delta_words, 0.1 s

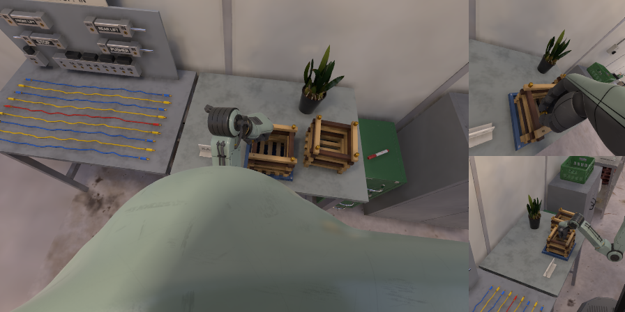R 64 669 398, 0 100 0, 80 0 60, 4, tips 19 43 148, 32 66 150, 8 67 149, -14 52 67. Base. Camera 878, 0 90 44, 100 0 0

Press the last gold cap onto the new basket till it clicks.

R down 1 away 2 tipaway 0 close 4t504511497i497491496m500497499r500500500 B470500500
